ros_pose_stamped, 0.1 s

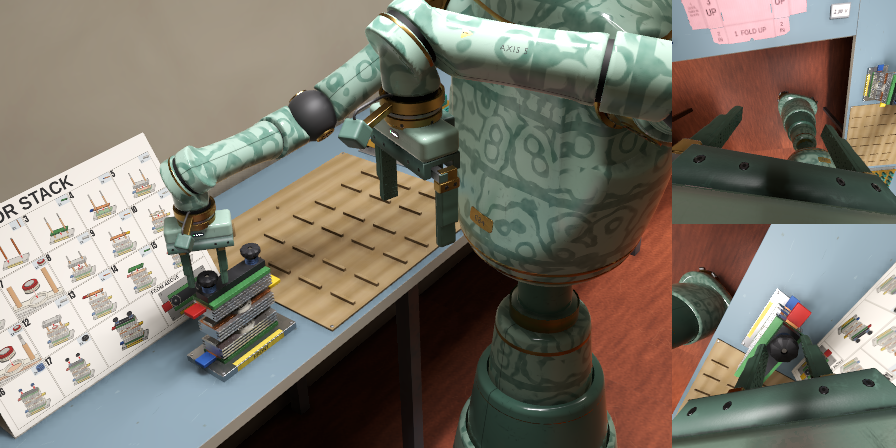R 550 -241 180, 0 -2 -100, 94 -34 0, 47. L 427 254 527, 0 0 -100, 0 -100 0, 110. Base. Camera 880 987 1068, -36 -76 -54, -88 47 -8
right_pose: {position: {x: 0.5496, y: -0.2408, z: 0.1801}, orientation: {x: 0.820, y: 0.573, z: -0.008, w: 0.008}}
right_gripper: {position: 0.0465}
left_pose: {position: {x: 0.4270, y: 0.2544, z: 0.5266}, orientation: {x: 1.000, y: 0.001, z: -0.002, w: 0.001}}
left_gripper: {position: 0.1100}
base: {forward: 0.0000, left: 0.0000, turn_left: 0.000}

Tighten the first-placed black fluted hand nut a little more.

right_pose: {position: {x: 0.5500, y: -0.2407, z: 0.1806}, orientation: {x: 0.647, y: 0.763, z: -0.006, w: 0.010}}
left_pose: {position: {x: 0.4271, y: 0.2547, z: 0.5265}, orientation: {x: 1.000, y: 0.001, z: -0.002, w: 0.001}}
base: {forward: -0.0001, left: 0.0001, turn_left: 0.000}
